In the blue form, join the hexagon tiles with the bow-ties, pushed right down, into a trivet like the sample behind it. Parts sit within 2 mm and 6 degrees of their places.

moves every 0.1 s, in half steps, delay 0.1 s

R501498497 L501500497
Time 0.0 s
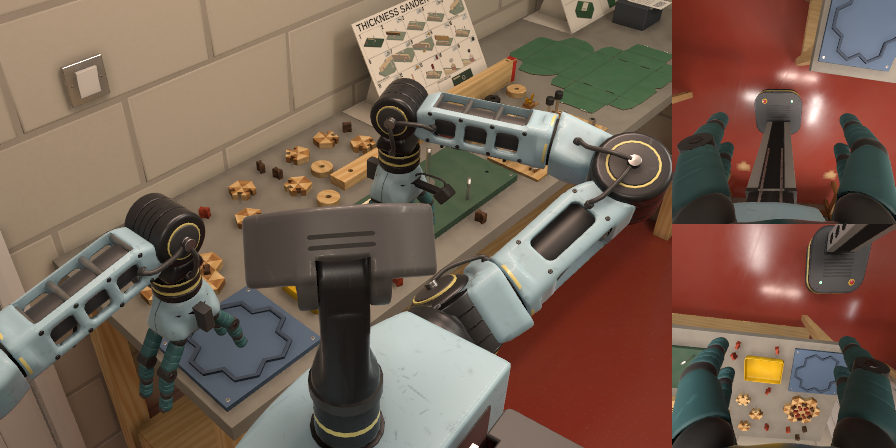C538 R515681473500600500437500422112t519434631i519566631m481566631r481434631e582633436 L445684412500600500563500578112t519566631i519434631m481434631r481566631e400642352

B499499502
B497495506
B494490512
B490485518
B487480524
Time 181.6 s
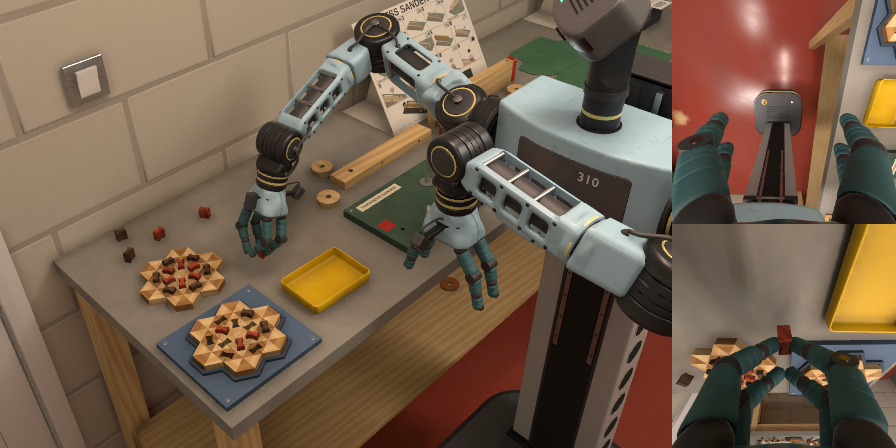C538 R451733531474593475570500428006t519490630i519512631m481508630r481494630e515659599 L535692460501600500430500572112t519566631i519434631m481434631r481566631e589651408

R492476380
R491488374
R493496373
R494502377
R495510386499500503500
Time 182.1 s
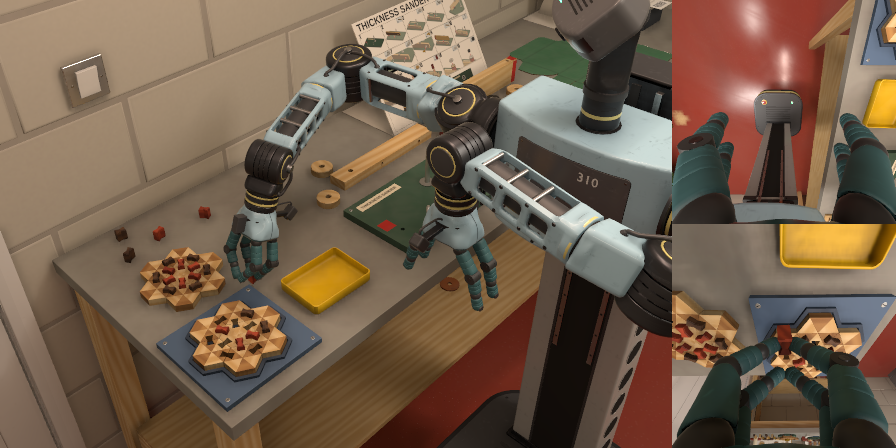C538 R448729505475594475570500428005t519490630i519512631m481508630r481494630e500669587 L534692460501600500430500572112t519566631i519434631m481434631r481566631e589651408

R497518403
R497526425e466534434
R500530453e480522457
R501528477e490512476
R503518492e496504493
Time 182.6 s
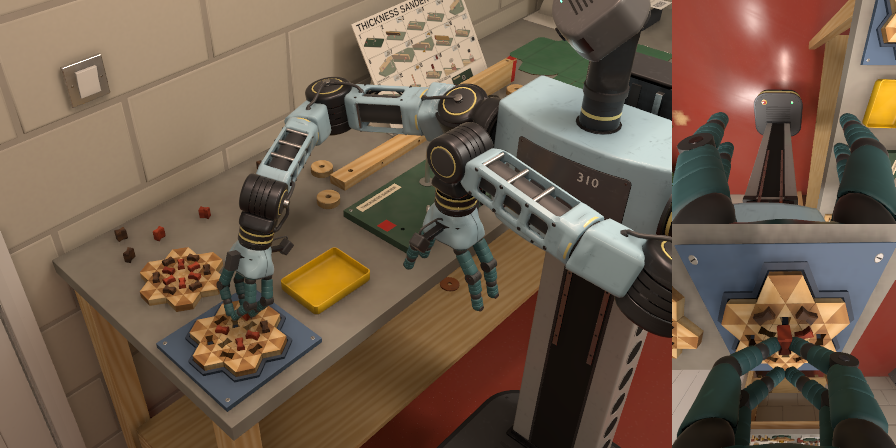C538 R447734487474594475570500428005t519490630i519512631m481508630r481494630e490679572 L534692460501600500430500572112t519566631i519434631m481434631r481566631e589651408

R503508501
hold
hold
hold
R499504503495500494500
R497506504489500488500
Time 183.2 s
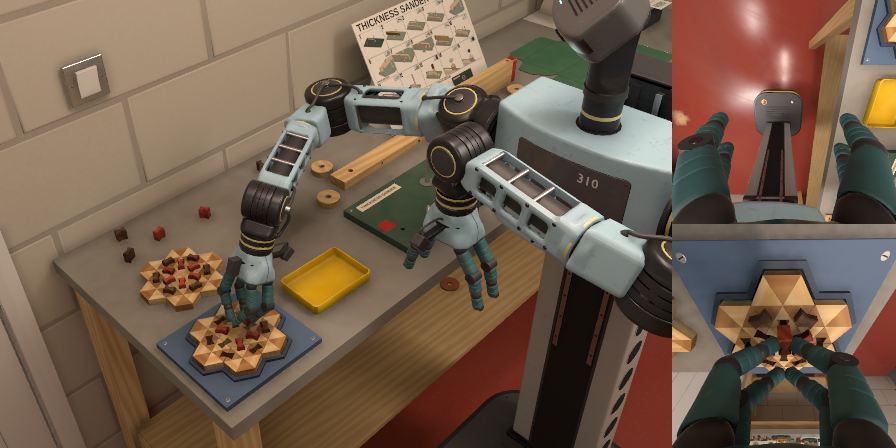C538 R447736487474593475570500428005t519490630i519512631m481508630r481494630e490679572 L534692460501600500430500572112t519566631i519434631m481434631r481566631e589651408

R497506504489500488500
hold
R503498501497498499500
hold
R503498501
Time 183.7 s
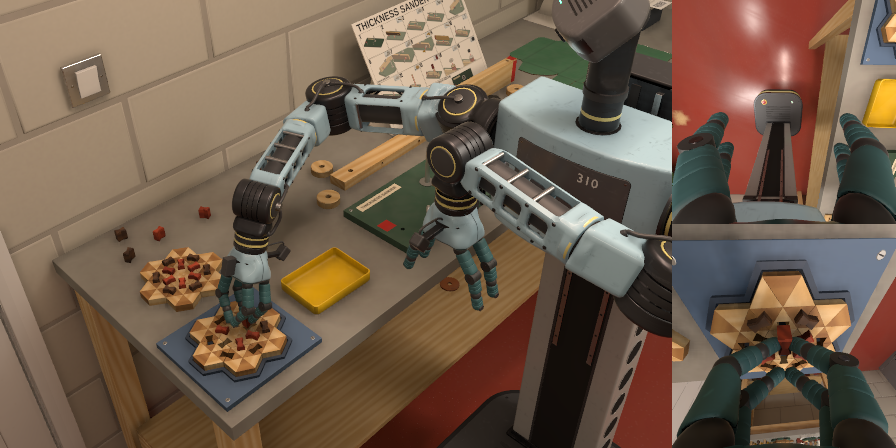C538 R446737487480593470570492429005t519490630i519512631m481508630r481494630e491679573 L534692460501600500430500572112t519566631i519434631m481434631r481566631e589651408

hold
hold
R503500501
R503502501499500498500
R503504501
R503506501
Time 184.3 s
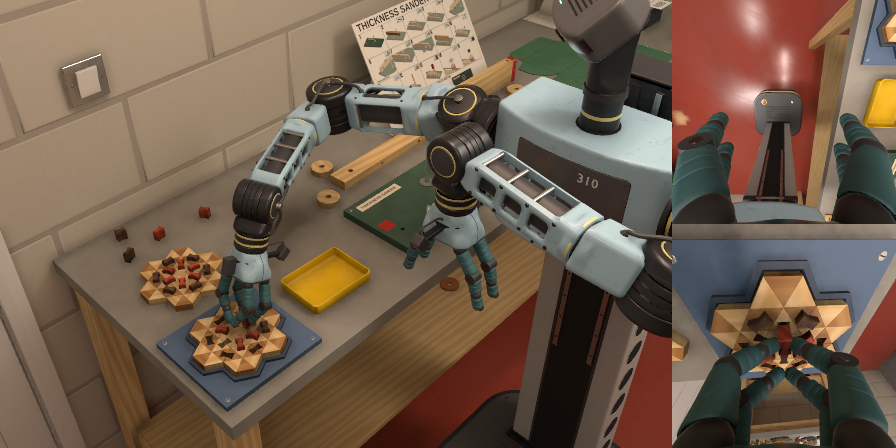C538 R446737487480593469570492429005t519490630i519512631m481508630r481494630e491679573 L534692460501600500430500572112t519566631i519434631m481434631r481566631e589651408

R504506498
R504506498
R502506499
R503506501
R503506501
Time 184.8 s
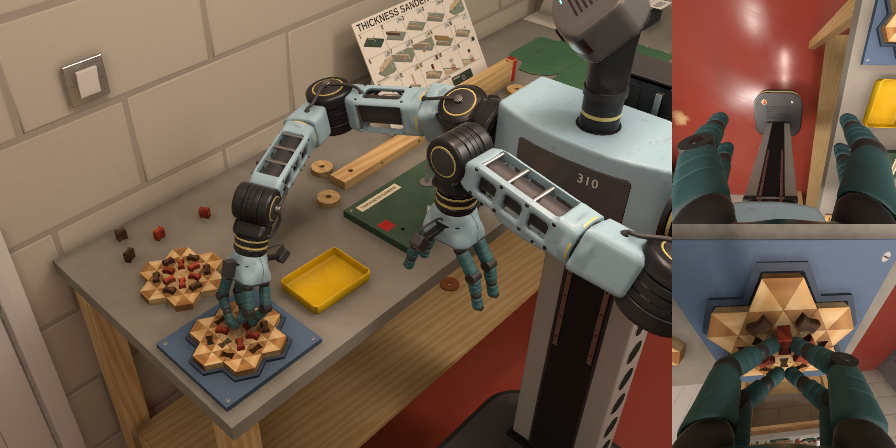C538 R446739487480593469570491429005t519490630i519512631m481508630r481494630e491679573 L534692460501600500430500572112t519566631i519434631m481434631r481566631e589651408

R503504501
hold
hold
hold
Rt500501500i500498499m500499500r500501500
Rt500500501i500499500m500499500r500499500
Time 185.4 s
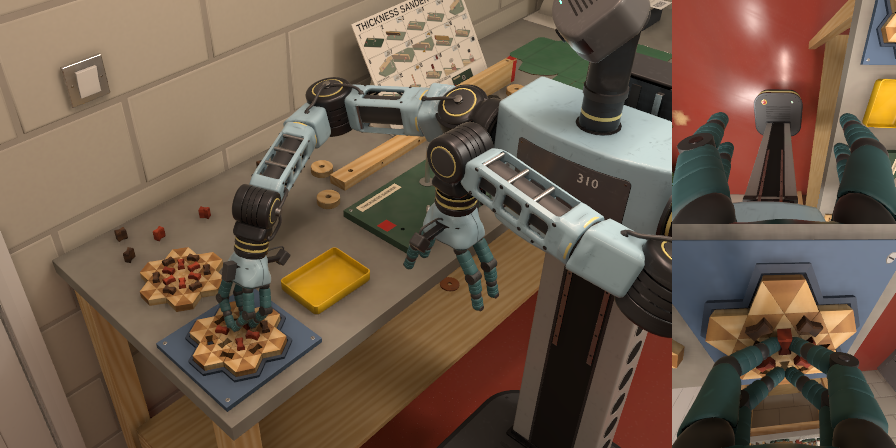C538 R446740487480593469570491429005t519490630i519512631m481508630r481494630e491679573 L534692460501600500430500572112t519566631i519434631m481434631r481566631e589651408

Rt500498500i500502500m500502500r500498500
Rt500496500i500505500m500504500r500496500
Ri500504500r500496500
Rt500497500i500502500m500504500r500494500
Rt500498500
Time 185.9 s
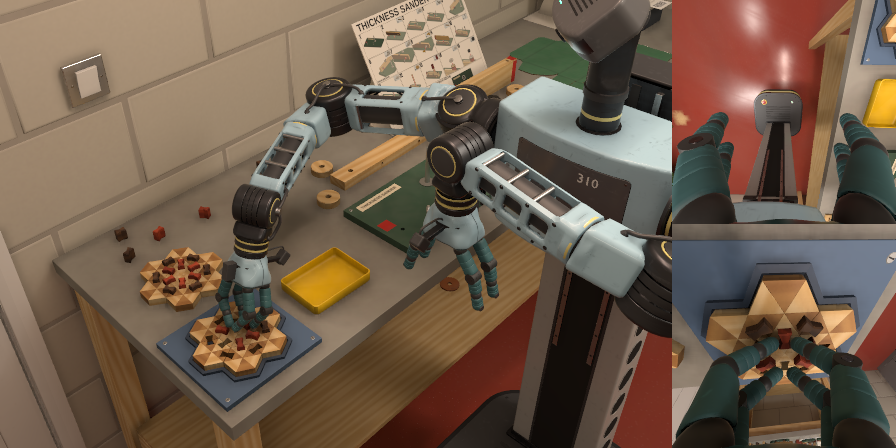C538 R446740487480593469570491429013t519487631i519516631m481512630r481490630e491679573 L534692460501600500430500572112t519566631i519434631m481434631r481566631e589651408

Rt500498500i500499500
hold
hold
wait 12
R503482501
R504464507500498500500
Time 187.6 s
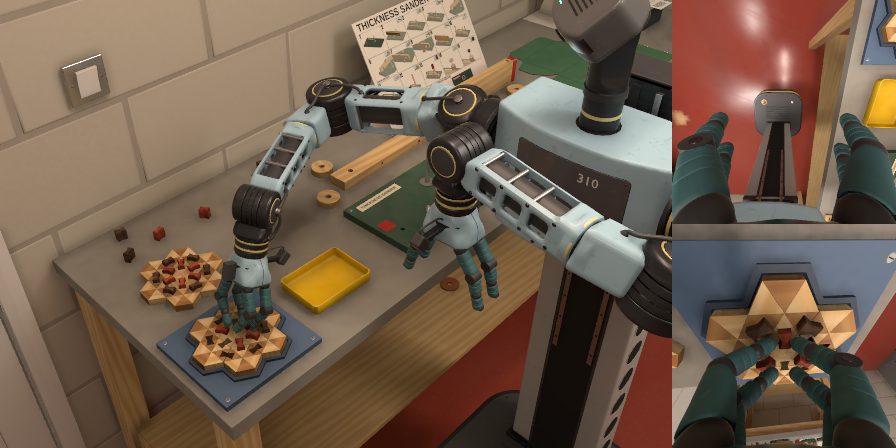C538 R446740487480593469570491429014t519485631i519515631m481513630r481486630e491679573 L534692460501600500430500572112t519566631i519434631m481434631r481566631e589651408

R506454533502488499500m500501501
R508458563504478498500i500501500m500502501r500499501
R511470594508468498500r500498501
R513480611509460495500
R512490622510456497500
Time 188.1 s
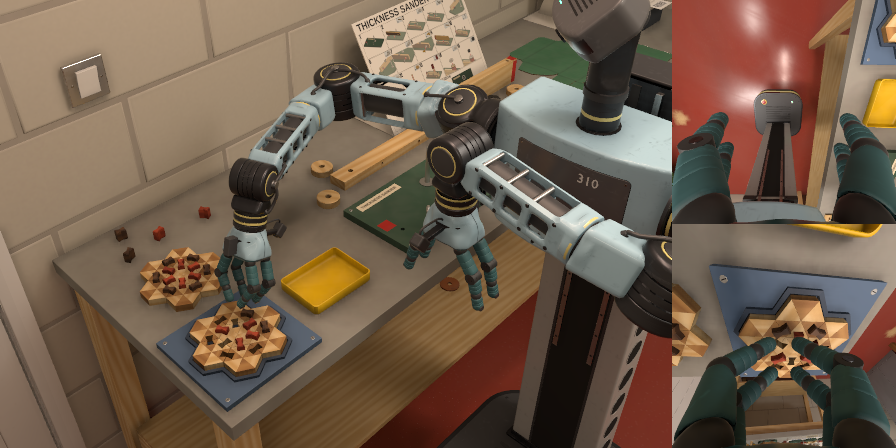C538 R448732499485594469579493439015t519484631i519516631m481515631r481485631e494675580 L534692460501600500430500572112t519566631i519434631m481434631r481566631e589651408

R513494624510454497500
R513498624510454497500
R513500624512456496500
R513500624512456498500
R512500627512456498500m500501500
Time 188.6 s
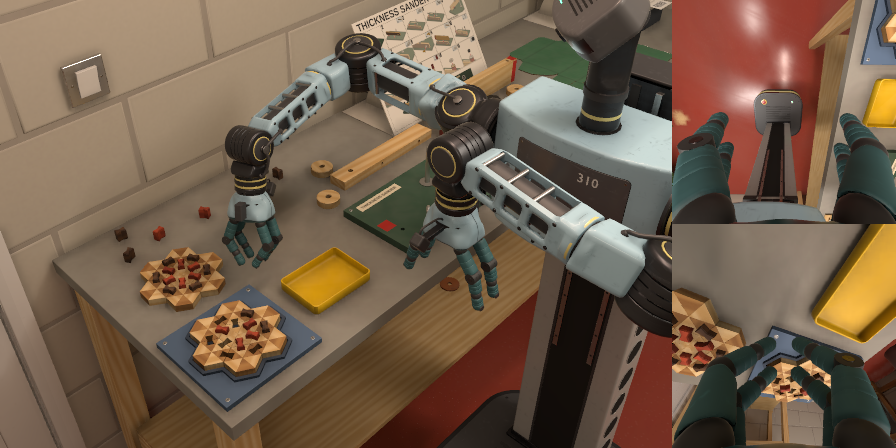C538 R450732528498597474595494470015t519484631i519516631m481515631r481484631e507664594 L534692460501600500430500572112t519566631i519434631m481434631r481566631e589651408

R514500626511454499500
R514500626512454501500
R514500626512456501500
R515500623513456502500
R515500623511456503500
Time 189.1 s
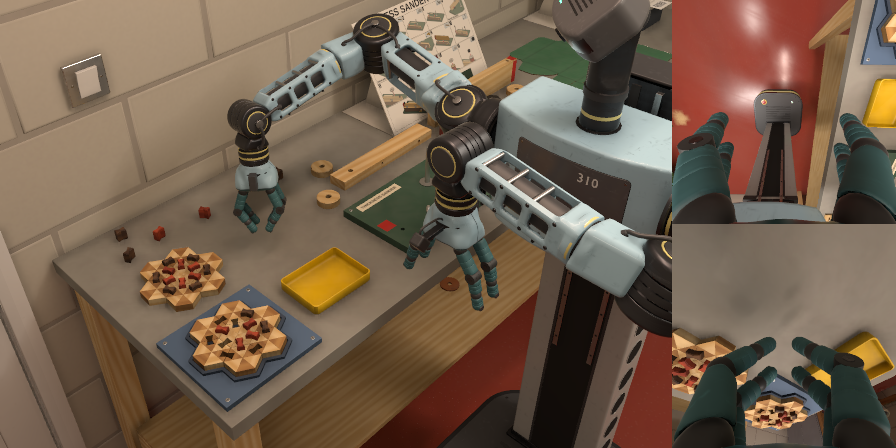C538 R453732555505598482600496503015t519484631i519516631m481516631r481484631e516658599 L534692460501600500430500572112t519566631i519434631m481434631r481566631e589651408

R515500623511456503500e533486516
R513500624511456503500e533492516
R515500623512456505500
R515502623510454506500
R515502623510454506500
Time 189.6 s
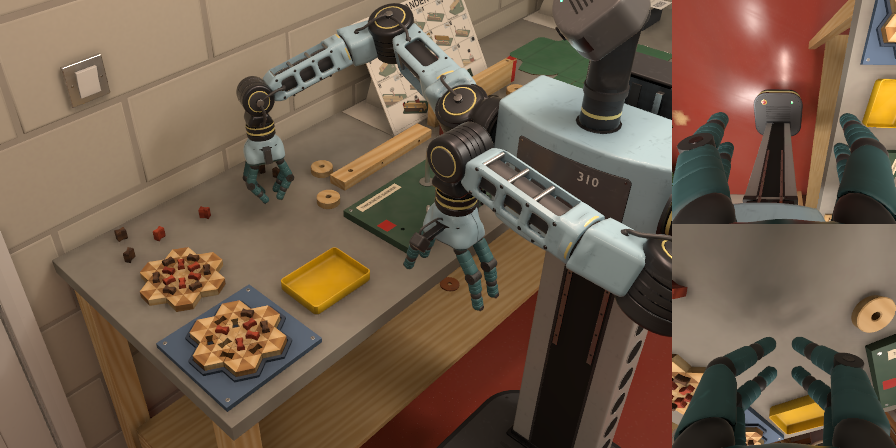C538 R455733580506599490595498532015t519484631i519516631m481516631r481484631e522656602 L534692460501600500430500572112t519566631i519434631m481434631r481566631e589651408

R515502623508456507500
R514502621509456509500
R514508617509458509500
R514514605508462507500e518512509
R511522587505470506500
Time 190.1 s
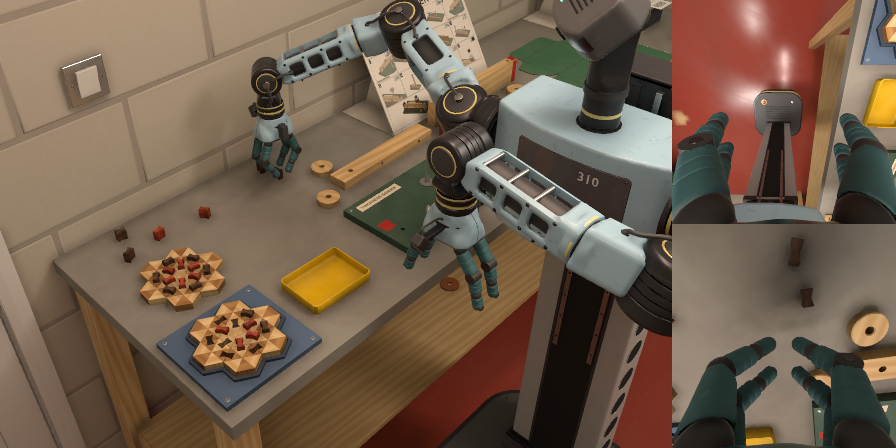C538 R458734606503600497579500561015t519484631i519516631m481516631r481484631e529654604 L534692460501600500430500572112t519566631i519434631m481434631r481566631e589651408

R509528565505476504500
R506528537
R505522518
R505512504501498502500
hold
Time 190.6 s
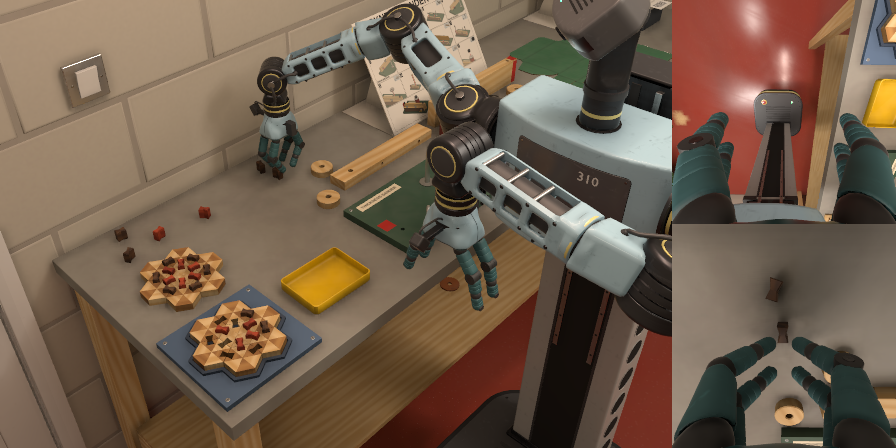C538 R459740617501600499570500571015t519484631i519516631m481516631r481484631e529657605 L534692460501600500430500572112t519566631i519434631m481434631r481566631e589651408

R504500498
hold
hold
R500514500
R500528500503502501500
R500534500
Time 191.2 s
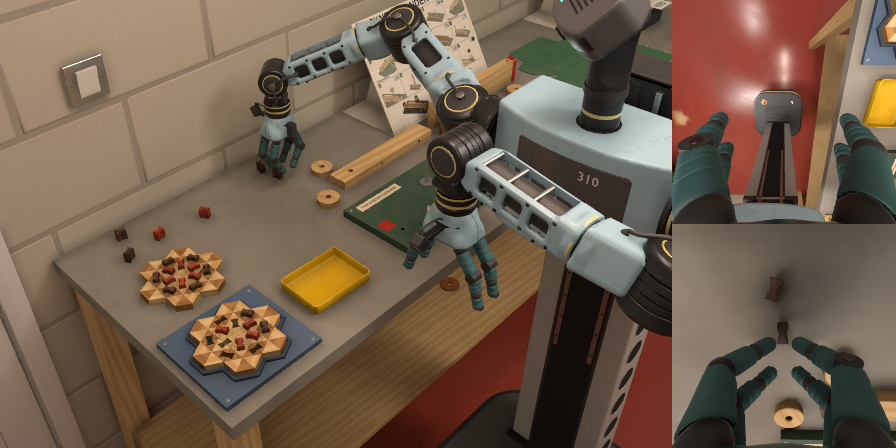C538 R459741617500600499570500571015t519484631i519516631m481516631r481484631e529657605 L534692460501600500430500572112t519566631i519434631m481434631r481566631e589651408

R502528499
R503516501
hold
hold
hold
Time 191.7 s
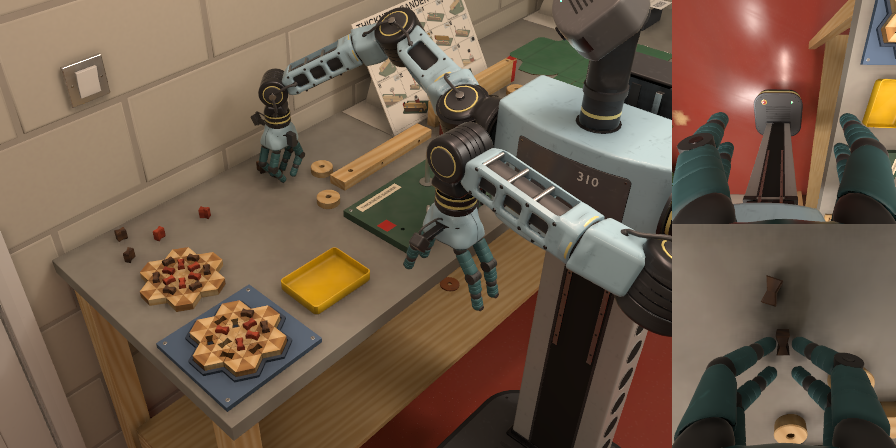C538 R458746617500600500571500571015t519484631i519516631m481516631r481484631e527659605 L534692460501600500430500572112t519566631i519434631m481434631r481566631e589651408

Rt500504500i500496500m500496500r500504500
hold
Rt500504500i500496500m500496500r500504500
Rt500500501i500499500m500499500r500501500
Rt500503499i500495498m500496498r500505498
Rm500496499
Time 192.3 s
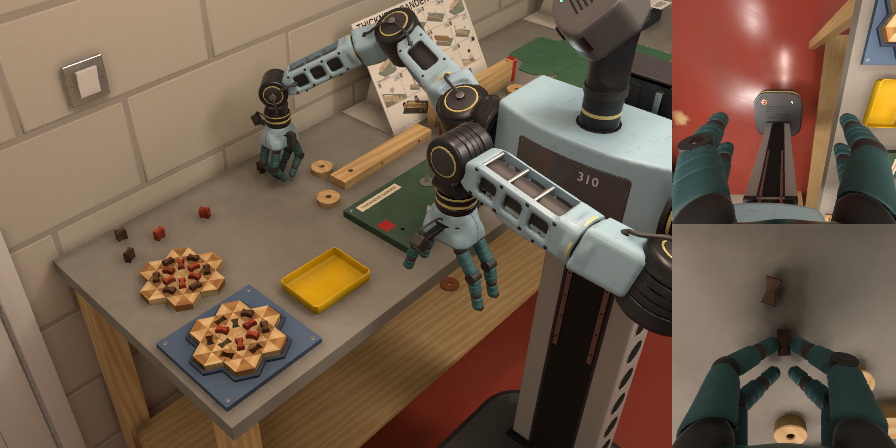C538 R458746617500600501571500571008t519488631i519512631m481512631r481488631e527659605 L534692460501600500430500572112t519566631i519434631m481434631r481566631e589651408

R502494499m500496499
R502480499
R503460496r500501500
R502434487500504500500
R500420470500510500500
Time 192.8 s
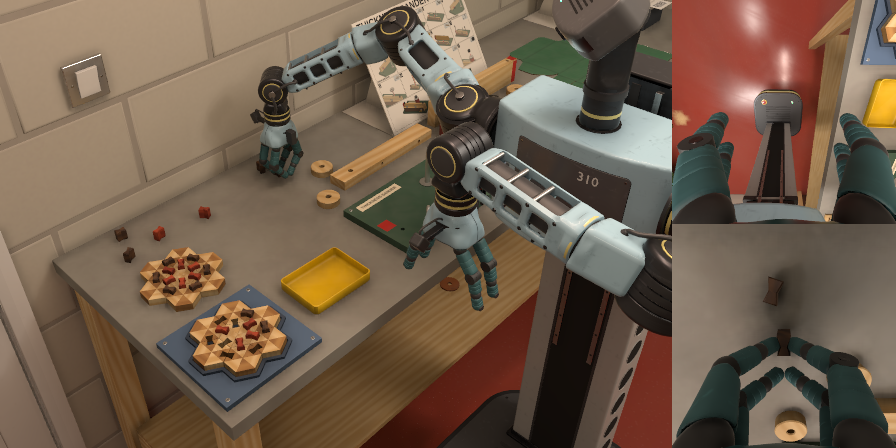C538 R458744617500600501571500571006t519489631i519511630m481508629r481492629e528658605 L534692460501600500430500572112t519566631i519434631m481434631r481566631e589651408

R494428436500524500500e511480499
R489448402500536500500
R489470379498544501500
R492484371497546499500
R498490370497548499500
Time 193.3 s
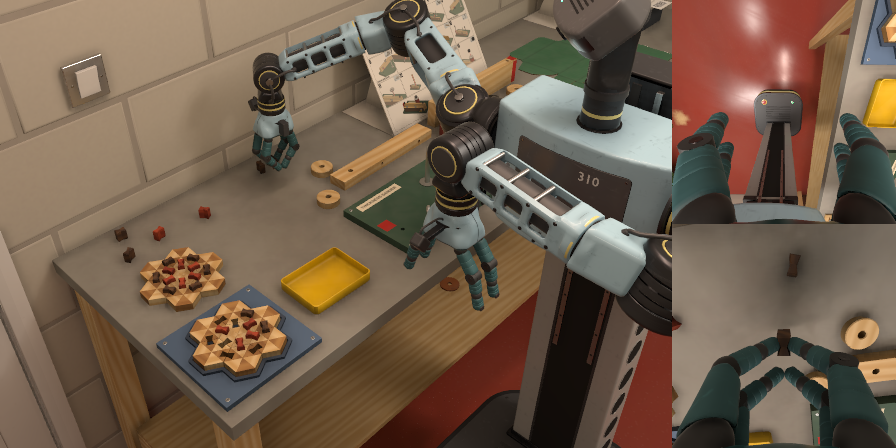C538 R456731602500600501582500557006t519489631i519511630m481508629r481492629e530653605 L534692460501600500430500572112t519566631i519434631m481434631r481566631e589651408

R501494368499548498500
R506494368500548500500
R510496368498546501500e464510487
R517496372498546501500e464516487
R519496373497548499500
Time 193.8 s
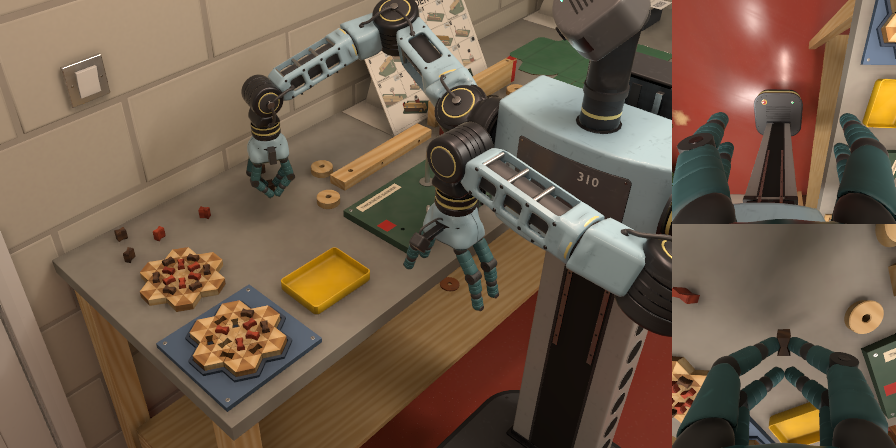C538 R456729571500600501598500521006t519489631i519511630m481508629r481492629e522652601 L534692460501600500430500572112t519566631i519434631m481434631r481566631e589651408

R523494375497548499500
R526494376497548499500
R528496377498548501500
R534496379498548501500
R536496380498548501500
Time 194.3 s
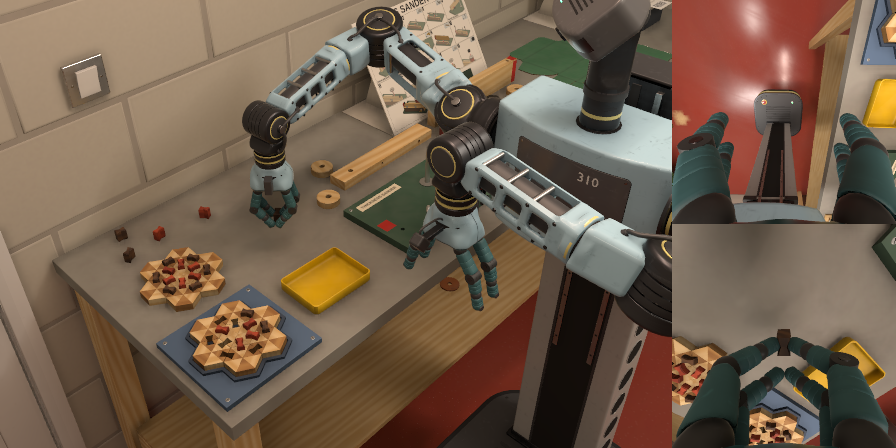C538 R460729547500600501599500489006t519489631i519511630m481508629r481492629e514656598 L534692460501600500430500572112t519566631i519434631m481434631r481566631e589651408

R538494383498546501500
R542494386499546498500
R544496389499548498500
R548500394498548501500
R548502398498546501500
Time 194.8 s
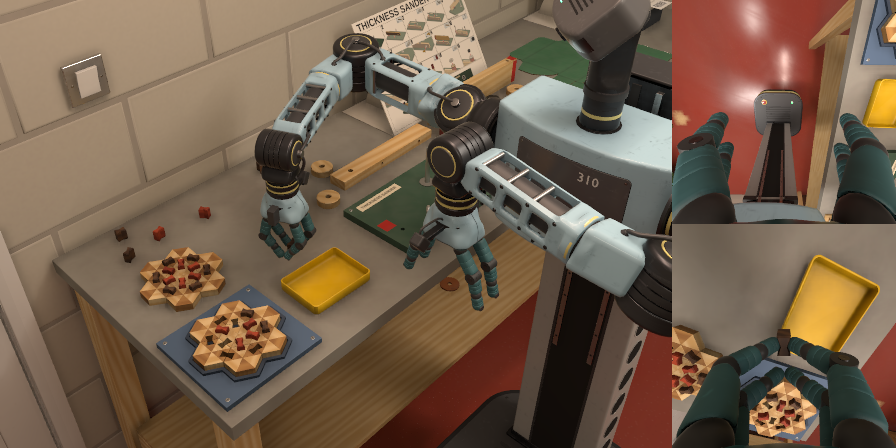C538 R468728521500600501590500456006t519489631i519511630m481508629r481492629e502666589 L534692460501600500430500572112t519566631i519434631m481434631r481566631e589651408

R544506412498540501500
R540508425500534500500
R530510446500526500500
R524508460498520501500
Re492504484
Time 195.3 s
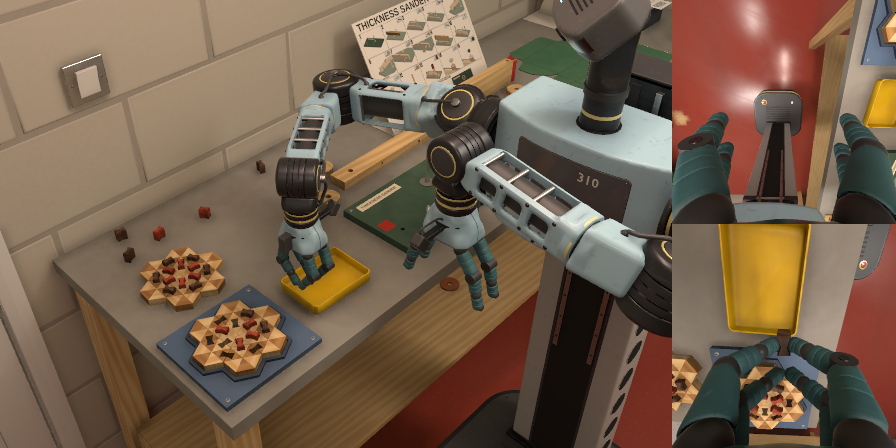C538 R477729503500600501573501432006t519489631i519511630m481508629r481492629e493678577 L534692460501600500430500572112t519566631i519434631m481434631r481566631e589651408

R509500491
hold
hold
hold
B503500500
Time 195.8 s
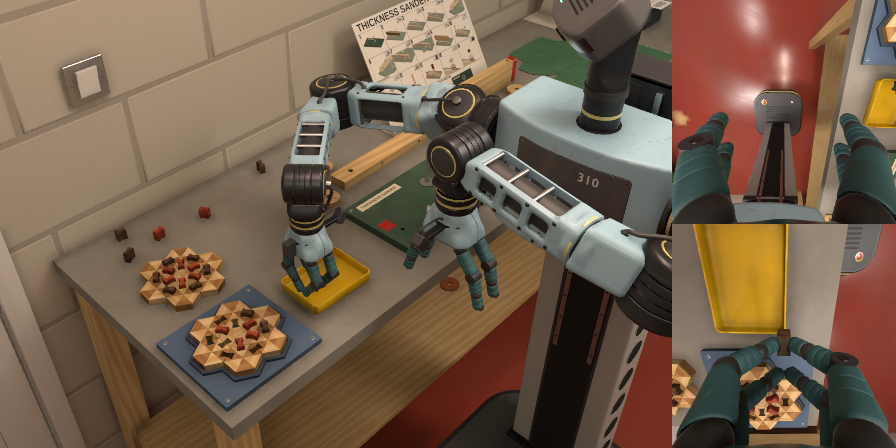C538 R478730500500600500570500428006t519489631i519511630m481508629r481492629e492678575 L534692460501600500430500572112t519566631i519434631m481434631r481566631e589651408

B511500500
B524500500
B535500500
B544500500
B550499499
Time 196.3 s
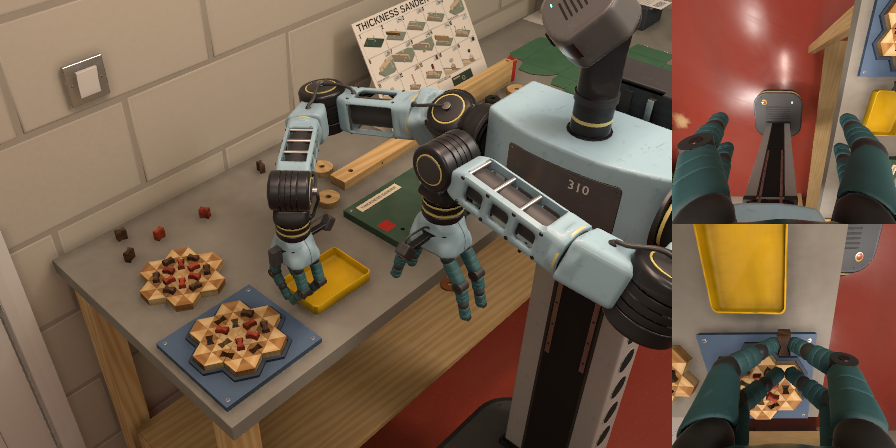C538 R469730491500600500570500428006t519489631i519511630m481508629r481492629e482678566 L525692451500600500430500572112t519566631i519434631m481434631r481566631e579651399

B552499499
B549500500
B543500500
R508496503500500500500 B535500500
B523500500
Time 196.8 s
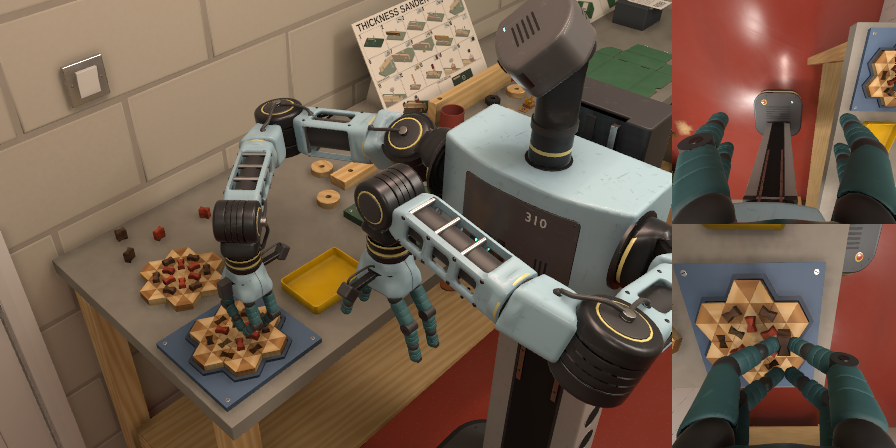C538 R452730475500600500570500428006t519489631i519511630m481508629r481492629e468678552 L508692435501600500430500572112t519566631i519434631m481434631r481566631e564651385

B511500500
hold
hold
hold
hold
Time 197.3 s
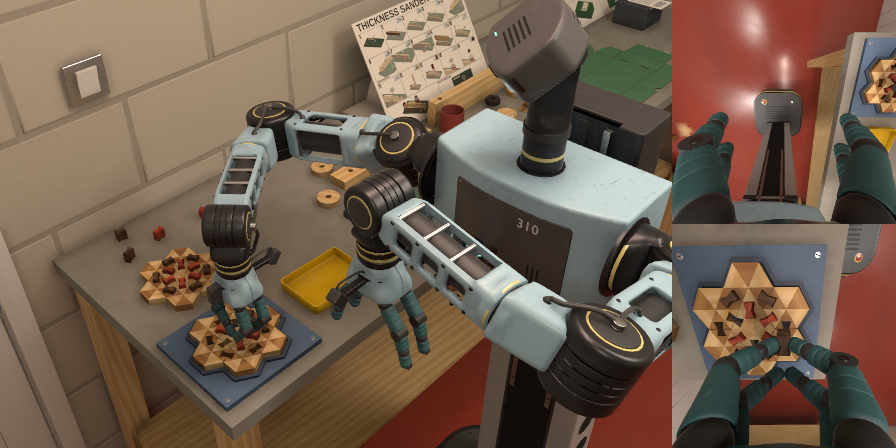C538 R450730473500600500570500428006t519489631i519511630m481508629r481492629e463678548 L506691433500600500430500572112t519566631i519434631m481434631r481566631e560651381

hold
hold
hold
hold
hold
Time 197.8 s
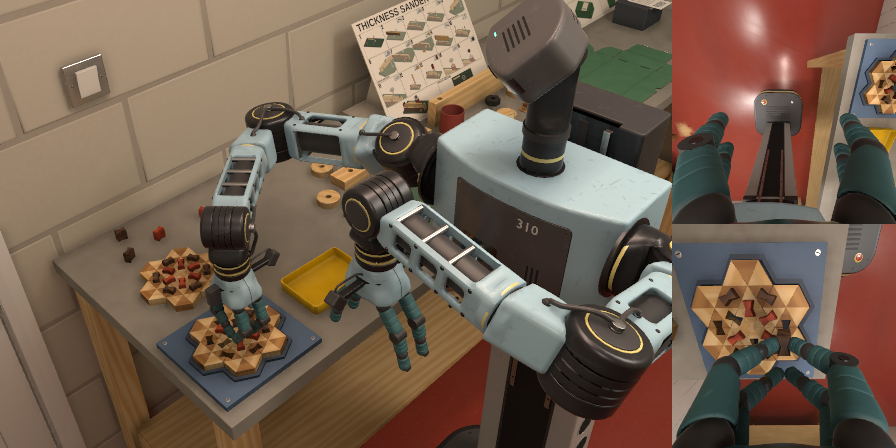C538 R449730473500600500570500428006t519489631i519511630m481508629r481492629e463678548 L506692433501600500430500572112t519566631i519434631m481434631r481566631e560651381

hold
R506514499
R510528497
R511534499
R506526499
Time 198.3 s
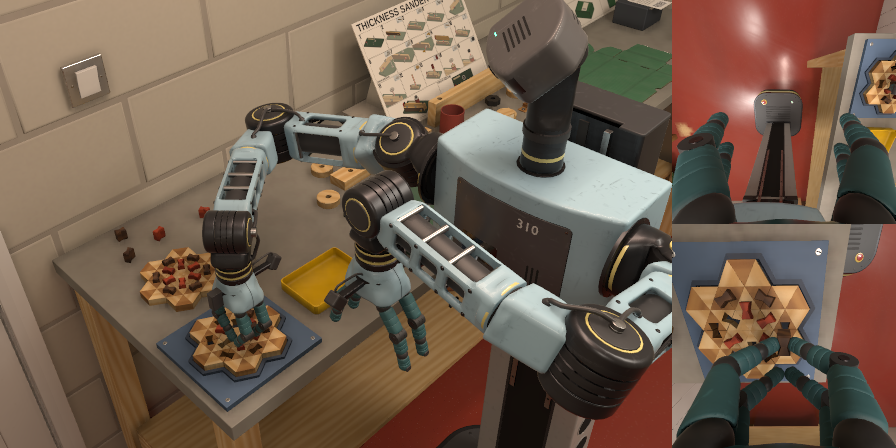C538 R450734472500600500570500428006t519489631i519511630m481508629r481492629e463679548 L506692433501600500430500572112t519566631i519434631m481434631r481566631e560651381

R504514500
hold
hold
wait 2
R502500499
R500504500499500503500
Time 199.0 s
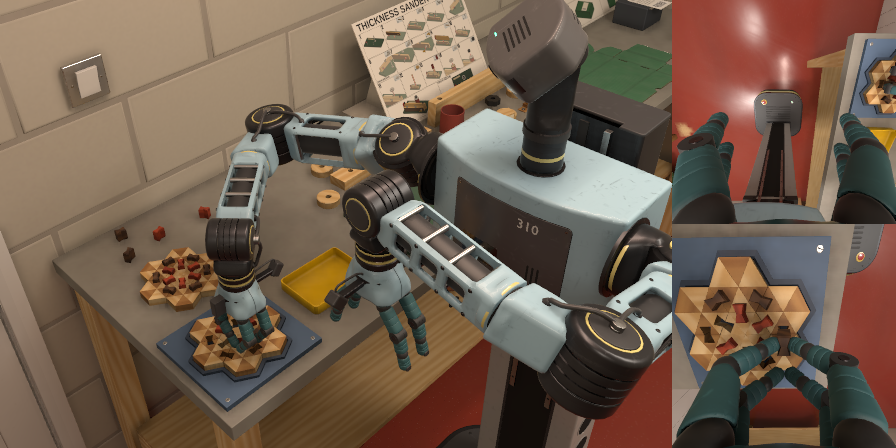C538 R450736472500600500570500428006t519489631i519511630m481508629r481492629e463679548 L506692433501600500430500572112t519566631i519434631m481434631r481566631e560651381

R500508500
R502510499
R502510499
R502512499
R503510501
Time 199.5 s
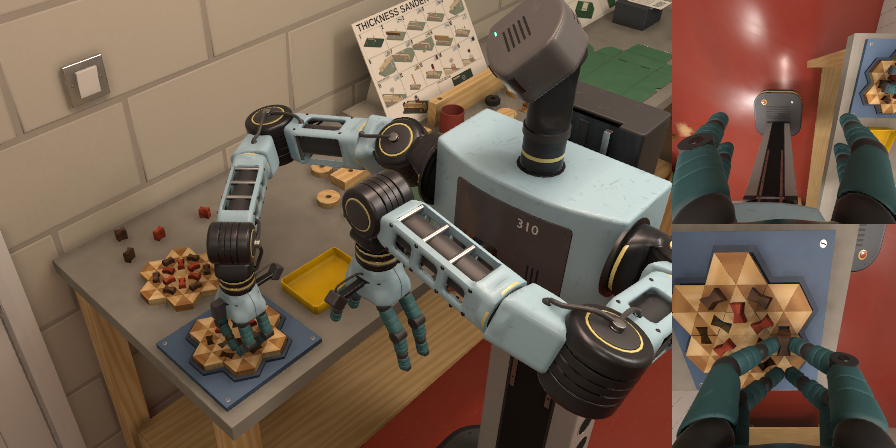C538 R450738472499600500570501428006t519489631i519511630m481508629r481492629e464680548 L506692433501600500430500572112t519566631i519434631m481434631r481566631e560651381

R504508500
R504508500
R503508501
R502508499
R502508499
